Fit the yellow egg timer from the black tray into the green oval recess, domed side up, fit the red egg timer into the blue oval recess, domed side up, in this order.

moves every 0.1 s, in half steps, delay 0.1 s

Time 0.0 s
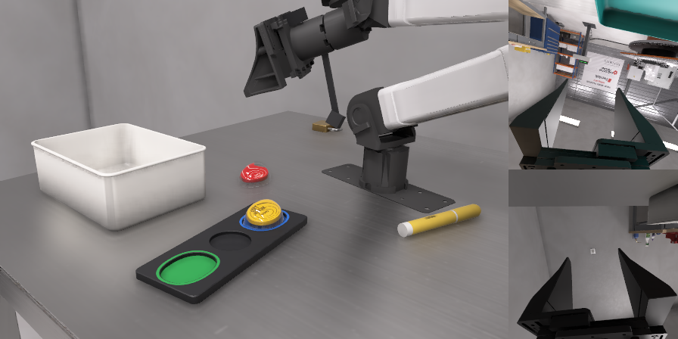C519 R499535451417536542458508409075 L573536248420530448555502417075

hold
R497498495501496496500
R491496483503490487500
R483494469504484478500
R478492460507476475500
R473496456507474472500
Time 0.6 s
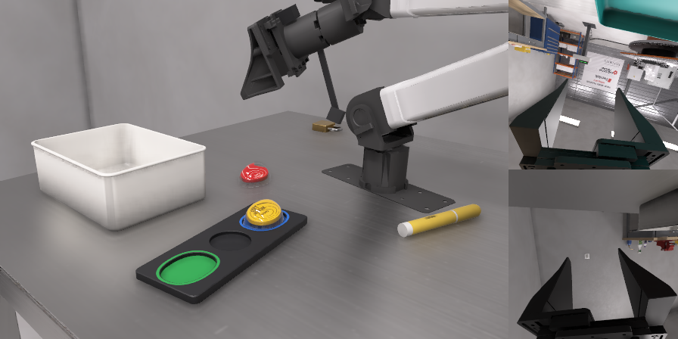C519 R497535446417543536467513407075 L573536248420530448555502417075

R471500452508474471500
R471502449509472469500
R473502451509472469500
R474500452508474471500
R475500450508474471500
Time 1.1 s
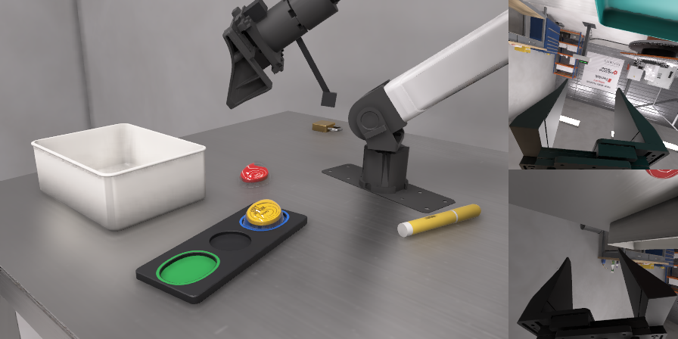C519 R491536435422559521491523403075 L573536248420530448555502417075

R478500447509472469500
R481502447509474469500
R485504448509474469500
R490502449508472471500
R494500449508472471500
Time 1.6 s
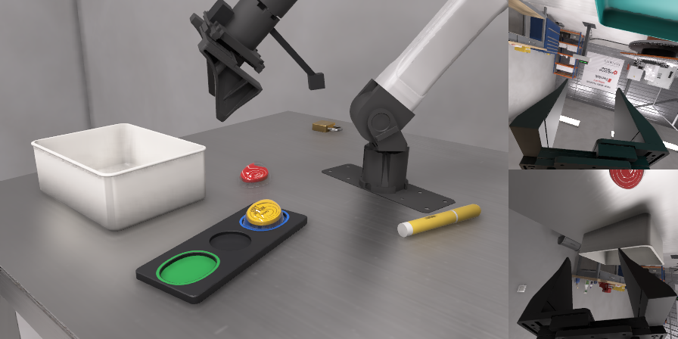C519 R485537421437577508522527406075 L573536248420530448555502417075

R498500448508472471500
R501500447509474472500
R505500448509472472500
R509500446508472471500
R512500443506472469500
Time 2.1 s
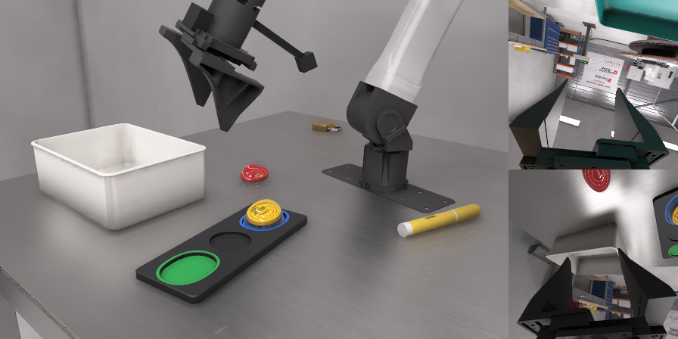C519 R486538409454589500546524415075 L573536248420530448555502417075

R516498441506472469500
R519498444505472471500
R522500443505472471500
R521502440506470469500
R520506439506470469500
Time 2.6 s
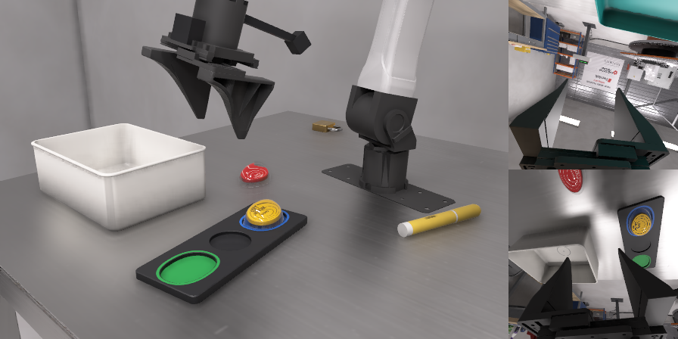C519 R490539394479598497571513431075 L573536248420530448555502417075

R521512440506470469500
R521526450504474472500
R518544464503482480500
R513546480503488487500
R509542489
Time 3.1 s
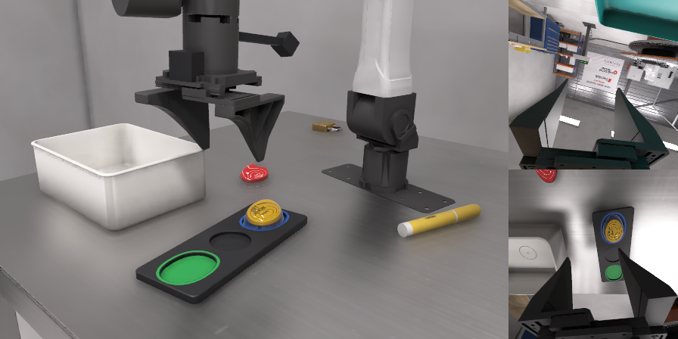C519 R495544384499600500584501446075 L573536248420530448555502417075

R505530497
hold
hold
R507512495
R515518487498502499500
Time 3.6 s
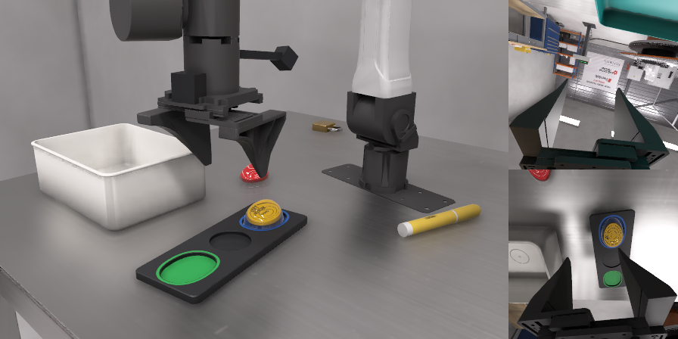C519 R495548383500600501585500447075 L573536248420530448555502417075

R526528477498506499500
R535540472498508499500
R537550473500510497493
R530550481500510497500
R520544490500508497489
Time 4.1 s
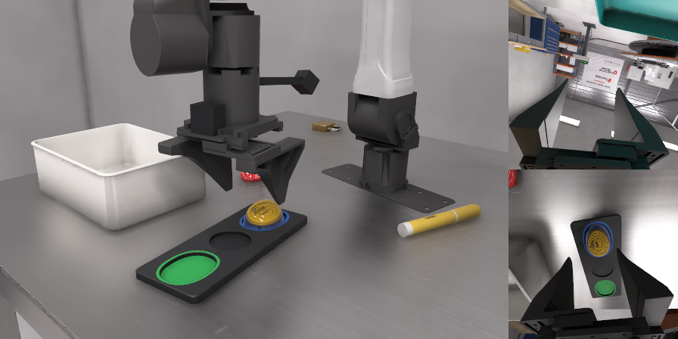C519 R501555379501600501582500443071 L573536248420530448555502417075

R515536497500506497500
R514530498
R511520496500502497500
hold
hold
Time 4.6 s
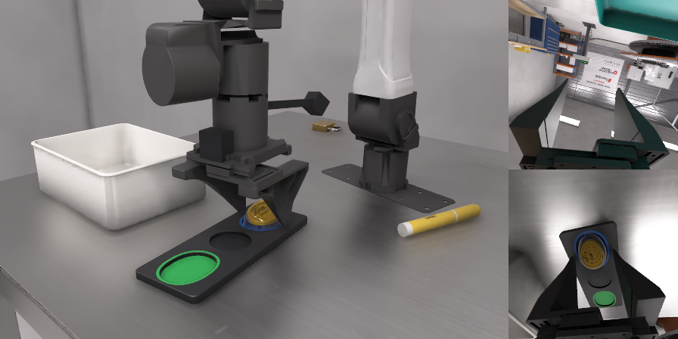C519 R504561379502600501580499440060 L573536248420530448555502417075

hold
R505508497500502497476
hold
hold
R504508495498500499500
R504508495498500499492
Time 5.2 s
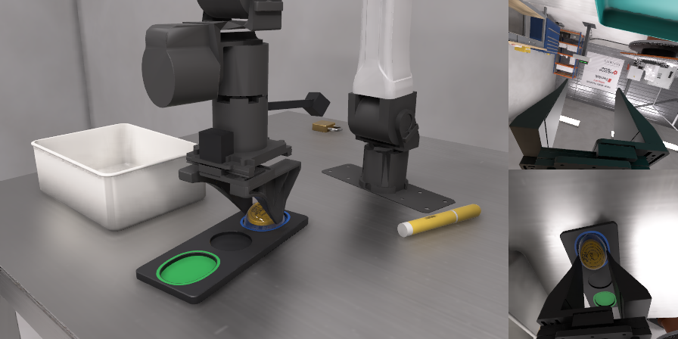C519 R504561379502600502579500439041 L573536248420530448555502417075

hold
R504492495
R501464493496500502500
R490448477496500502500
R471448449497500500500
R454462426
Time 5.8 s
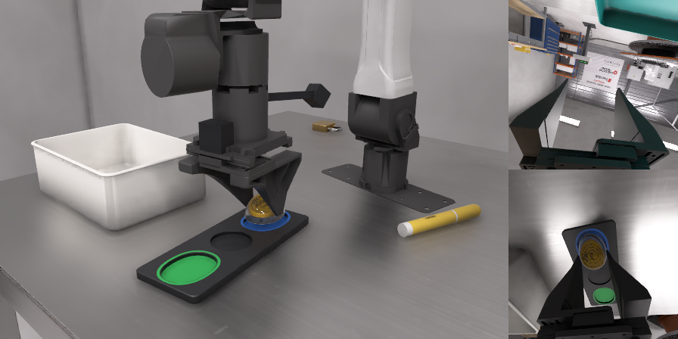C519 R504557378502600502579499439041 L573536248420530448555502417075

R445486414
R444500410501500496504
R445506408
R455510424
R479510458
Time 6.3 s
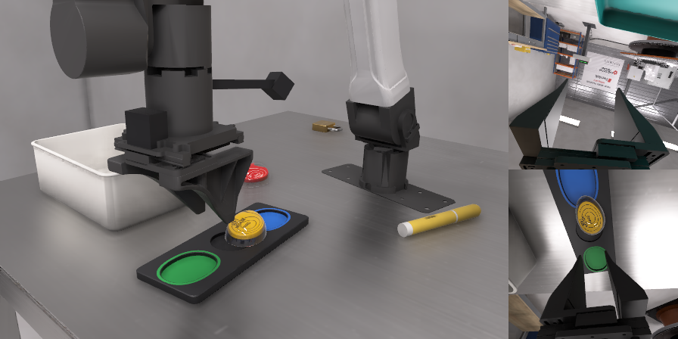C519 R490552358501600501580499440036 L573536248420530448555502417075

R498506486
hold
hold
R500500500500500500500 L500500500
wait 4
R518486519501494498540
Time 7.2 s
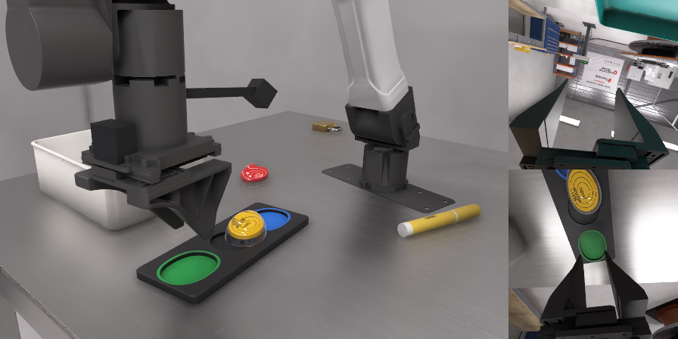C519 R486553353501600501580500440036 L573536248420530448555502417075

R535474540501488498500
R548462558500482500500
R552458564500480500500
R546470559499480502500
R534488547499484502500
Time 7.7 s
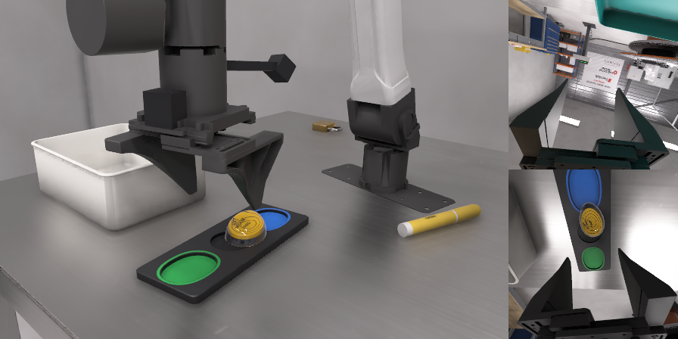C519 R494547363501600501586500449075 L573536248420530448555502417075

R522508533
R508518516503496500500
R499514507
hold
R498506503
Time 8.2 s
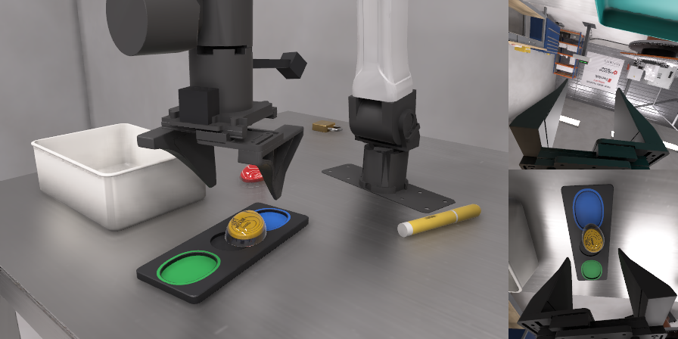C519 R498549369501600502589500454075 L573536248420530448555502417075

hold
R496508505
R498520503501498498500
R498534503
R499544502
R499550502501498498493
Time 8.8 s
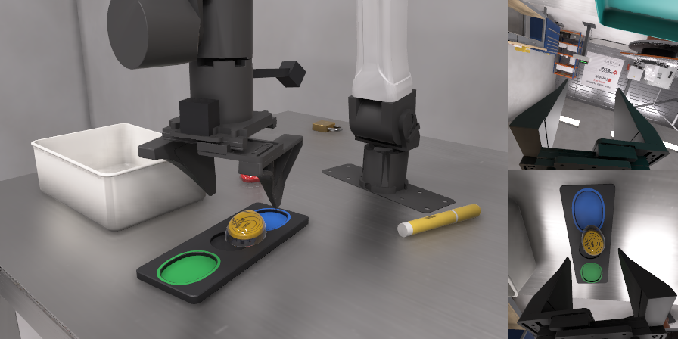C519 R498552369502600502589499454075 L573536248420530448555502417075

R500548500
R500542500501498498492
R502534501
R503526502
R502520504
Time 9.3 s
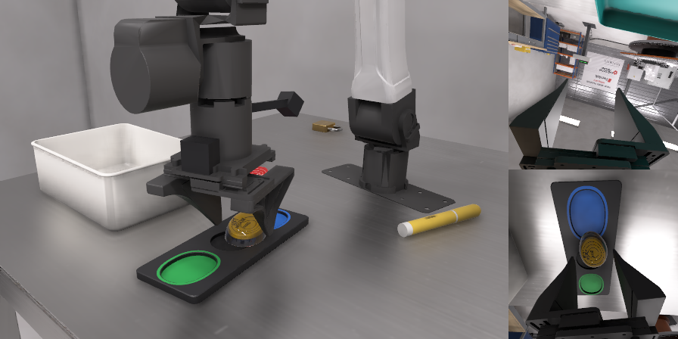C519 R498559368502600502589499455060 L573536248420530448555502417075

hold
hold
hold
R502510501501498498475
hold
hold
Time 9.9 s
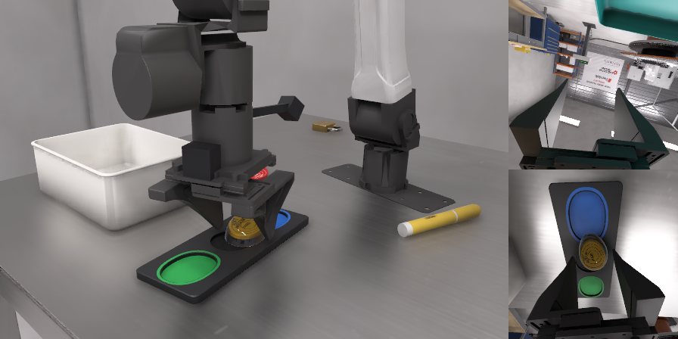C519 R498561368502600502589499455049 L573536248420530448555502417075

hold
R500494497500500500500
R498466496499502502500
R486450479499506502490
R468450450497512500500
R451468426498518499500
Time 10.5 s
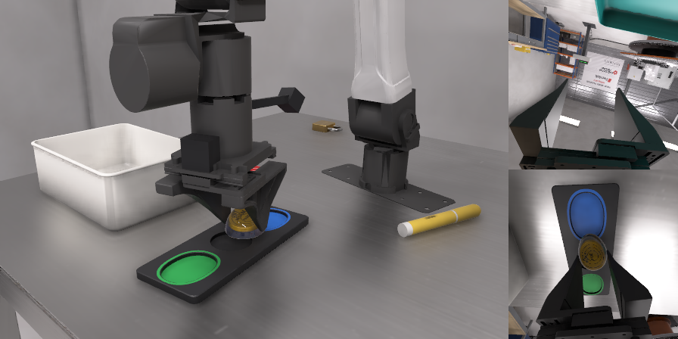C519 R498557368503600503588499453041 L573536248420530448555502417075

R445492411501522496500
R454514423502520497500
R470530448500514497500
R489536479
R501532493501504496500
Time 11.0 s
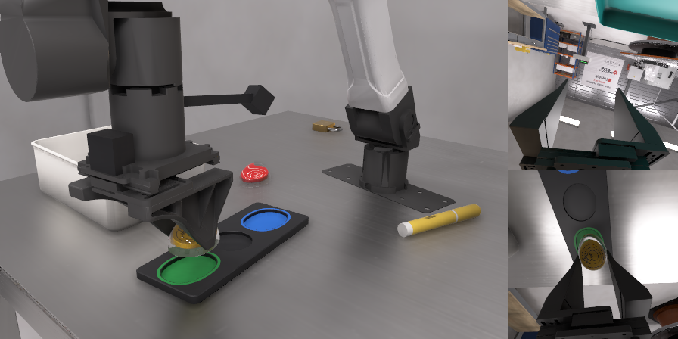C519 R486555351502600501580499441041 L573536248420530448555502417075

R502524497502502497500
hold
R504514501
hold
hold
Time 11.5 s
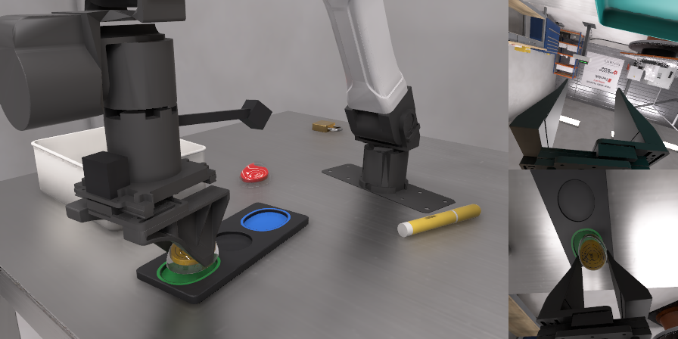C519 R486558350503600502580498440041 L573536248420530448555502417075

R498518506501502498500
R493522509502500501500
R493522509
R493518509
R494518508
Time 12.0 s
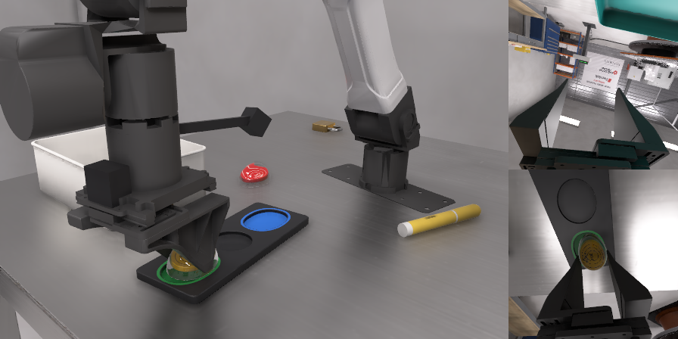C519 R485560351502600501580499440041 L573536248420530448555502417075

R497520508503500500500
R497524508
R496526505
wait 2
R495508506502500501500
R495492503
R490492503499502504500
R486496502
R490506503501502506500
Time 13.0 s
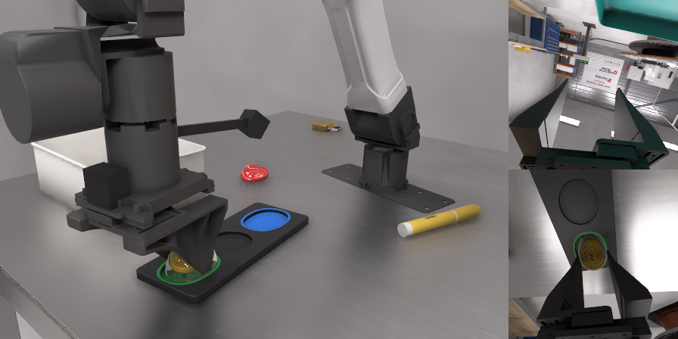C519 R485561352502600501580499440041 L573536248420530448555502417075

R497514508503500502500
R498520509503500500500
R499520504
R499520504
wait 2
R498514506
R498508506503500500519
hold
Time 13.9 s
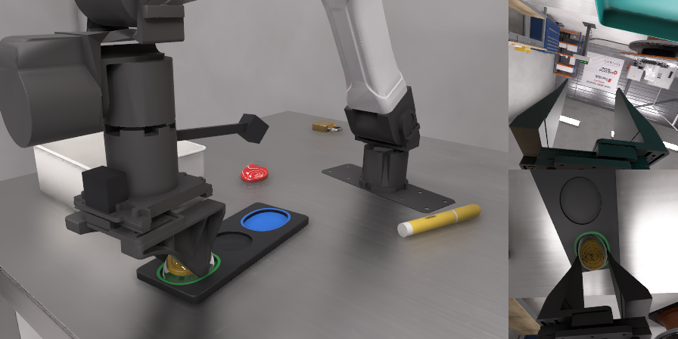C519 R484562352501600502580500439041 L573536248420530448555502417075

hold
hold
R500504503
R499478502499500502500
R499446502496500502500
R501418511495500503500
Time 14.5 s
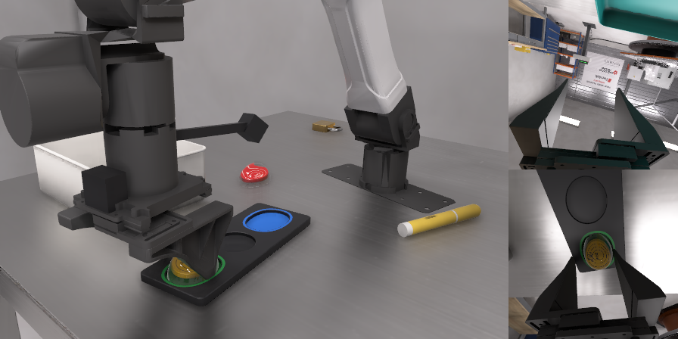C519 R484561352501600503580501440060 L573536248420530448555502417075

R508406522492500507515
R527430547
R546462571491502505500
R560488595494504501500
R559494600494504501500
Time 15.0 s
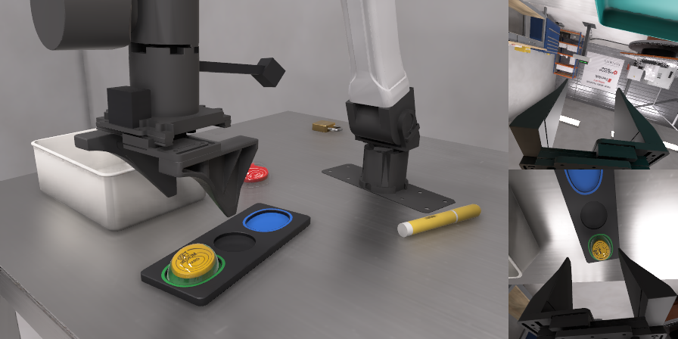C519 R489547361498600499579501439075 L573536248420530448555502417075

R552492599493502502500
R547490603492502504500
R540488605493502502500
R534488608494502501500
R526488609496502499500
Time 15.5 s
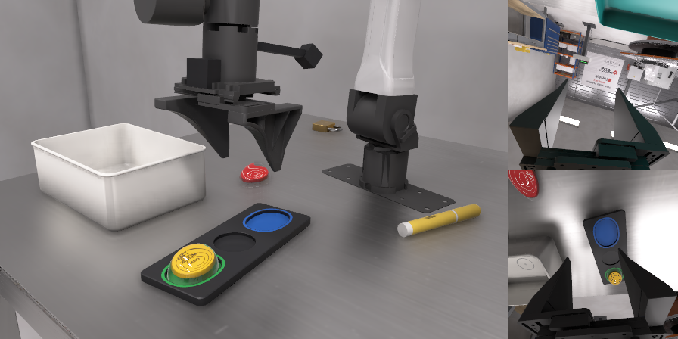C519 R499546384497600496577500436075 L573536248420530448555502417075

R517488608496502499500
R511490605493502499500
R511498600493502499500
R507522572494502501500
R504542541496500499500
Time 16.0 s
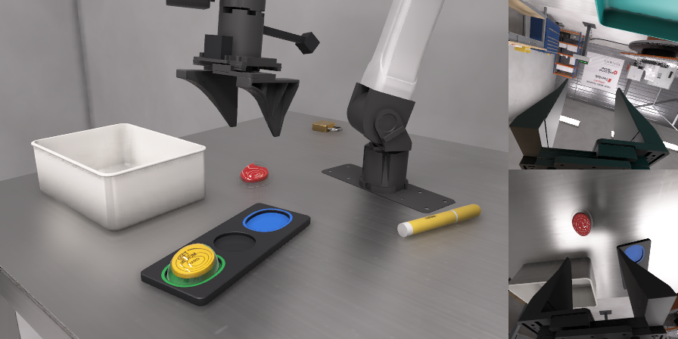C519 R501543413494599492575499434075 L573536248420530448555502417075

R500542516
R499532502
R500522497
hold
hold
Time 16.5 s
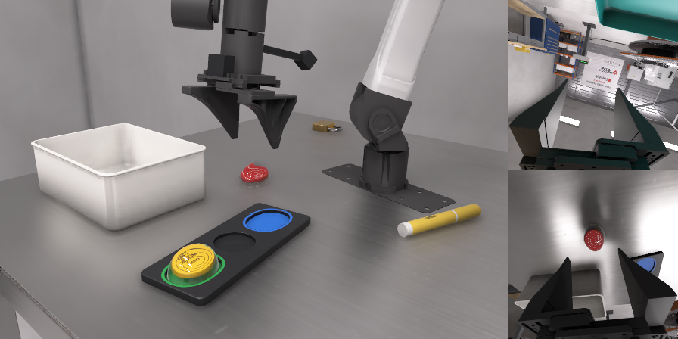C519 R501550418494599491575499433075 L573536248420530448555502417075

hold
R498520496498500499500
R498532496500502497500
R498542496502502497500
R497546495501500498493
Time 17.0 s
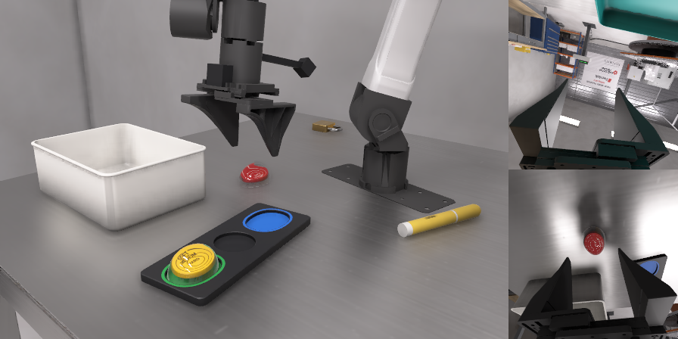C519 R501553418495600491574498433075 L573536248420530448555502417075

R497546495501500498500
R499540494502502497492
R501530496
R502524497
R501518498
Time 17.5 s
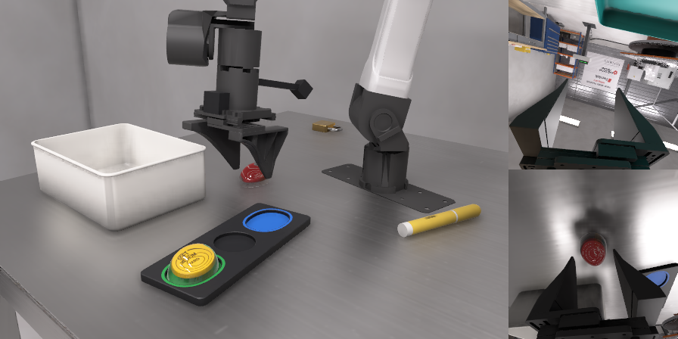C519 R500561417496600492574498433060 L573536248420530448555502417075

R501512498
hold
hold
R503506500503500500475
hold
hold
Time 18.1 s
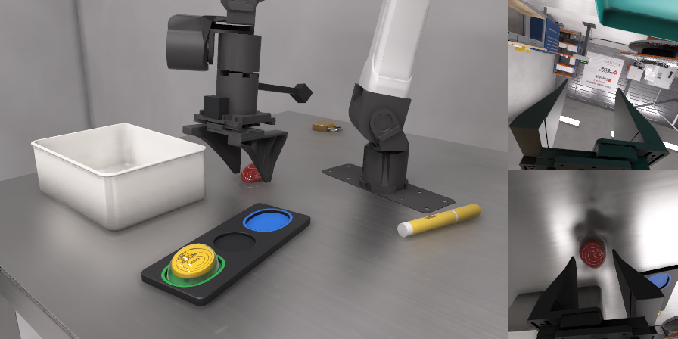C519 R500562416496600493574498433047 L573536248420530448555502417075

hold
R499492502
R498468503500500503500
R502446491500498503490
R509436469
R528450445502498504500
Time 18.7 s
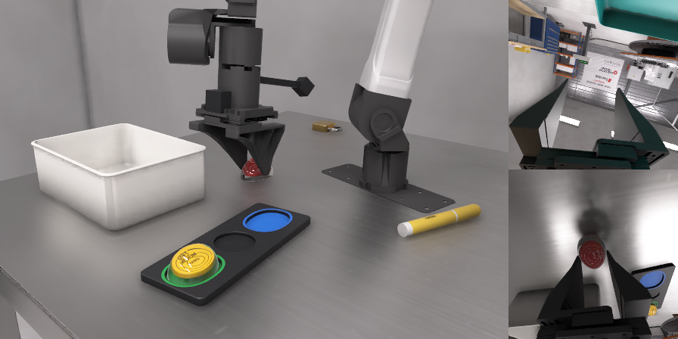C519 R501559416497600493575497433041 L573536248420530448555502417075

R548478426503496500500
R542494411503494500500
R517500397502494501500
R490498390500496503500
R465498389500496503500
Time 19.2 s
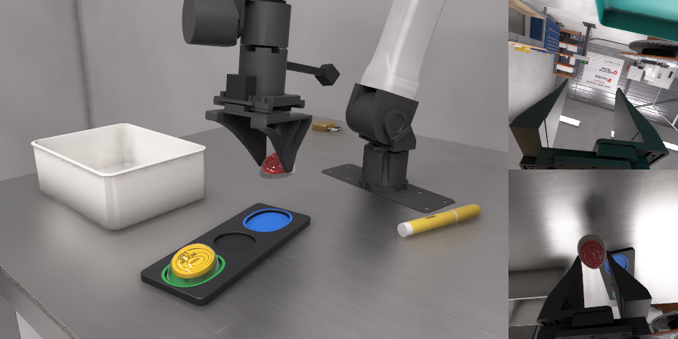C519 R508553399496600492577498437041 L573536248420530448555502417075

R462506409502496501500
R478524444503496500500
R491532475
R495526491
R497520498502500501500
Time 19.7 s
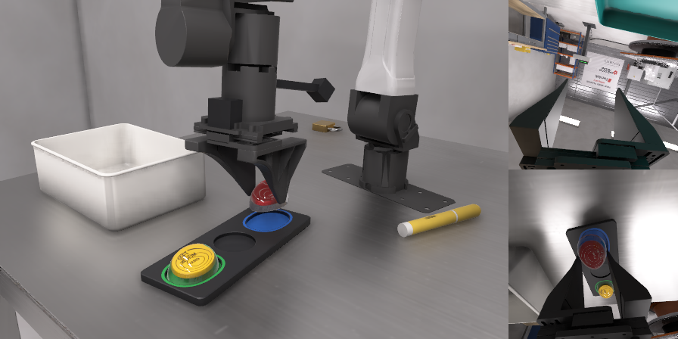C519 R504556380498600493580498440041 L573536248420530448555502417075

hold
hold
hold
R503508500500500503500
R505510497498500503500
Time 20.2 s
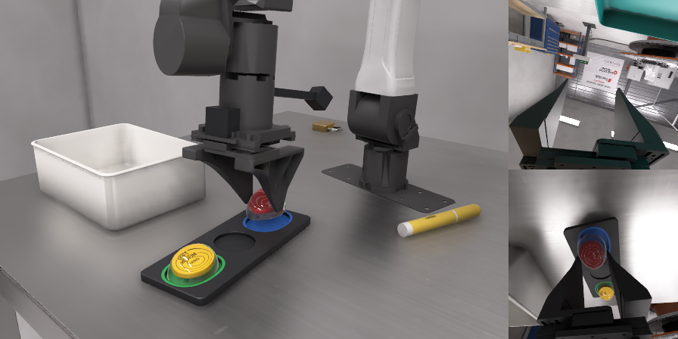C519 R504558379497600493580498440041 L573536248420530448555502417075

R504508495
R501504496496500505500
R501508496498500503500
R502516497500500500500
R500518497
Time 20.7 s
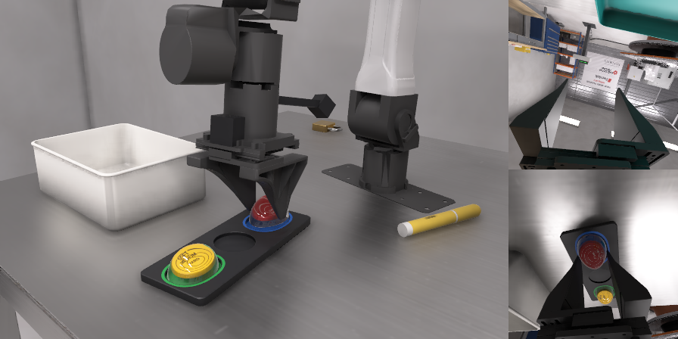C519 R505560379497600492580498440041 L573536248420530448555502417075

R500520497
R503518500
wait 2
R503506500
R504500501501502498519
hold
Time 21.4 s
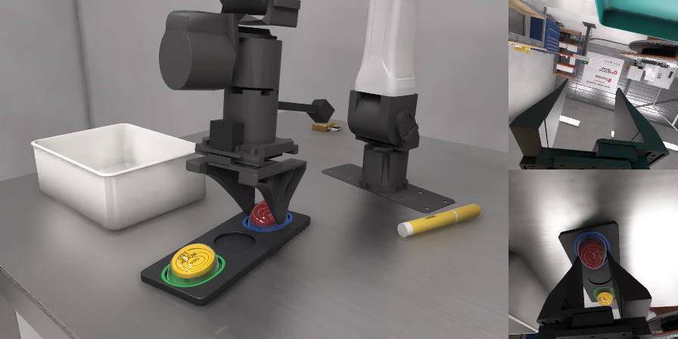C519 R504561378496600492580498440043 L573536248420530448555502417075

R504500498
hold
R501496498500500500500
R498478499499500502500
R495454496
R494428495498498503500
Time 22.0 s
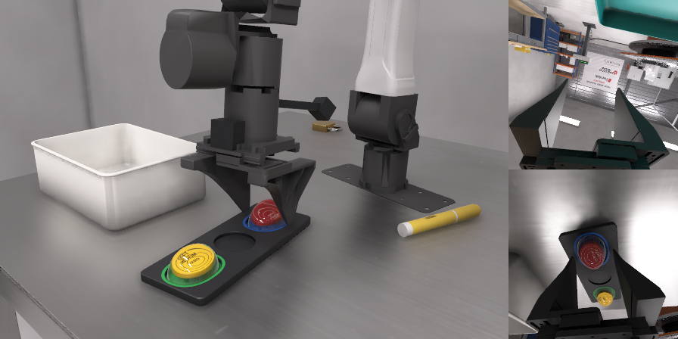C519 R505560379497600492580498440060 L573536248420530448555502417075

R495412496
R502402501
R503398505
R504400508
R504412508
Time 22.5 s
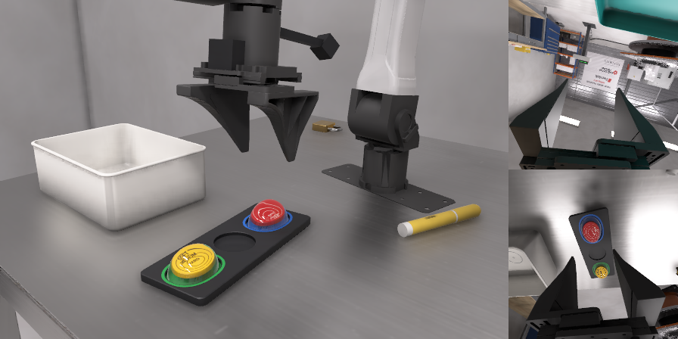C519 R504539379496600492580498440060 L573536248420530448555502417075

R503434510499498502500
R502452507
R501472506
hold
hold
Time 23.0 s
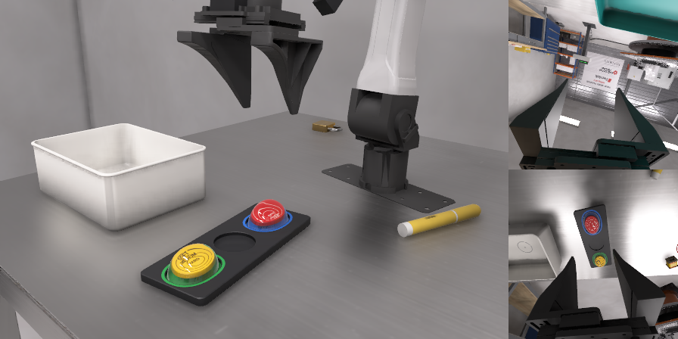C519 R505529380496600492581498441060 L573536248420530448555502417075

hold
hold
hold
hold
hold
